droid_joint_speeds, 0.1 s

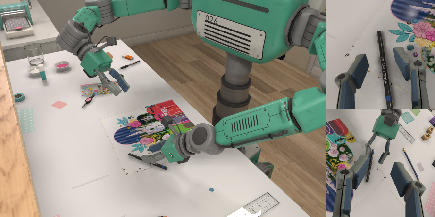R joints 82 31 101 83 130 62 -80, 546 -29 219, -19 82 -54, 89 38 26, 34. L joints 99 36 48 103 36 -2 51, 541 93 43, 31 -75 -59, -92 -39 0, 39. Torso joints 240. Base. Camera 937 612 682, -53 -61 -58, -76 65 0

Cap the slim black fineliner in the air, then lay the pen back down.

[0.00, 0.00, 0.00, 0.01, 0.00, 0.00, 0.00, 0.70, 0.76, 0.16, -0.46, 0.40, 0.11, -0.17, 0.19, 0.67, 0.000, 0.000, 0.000, 0.00]
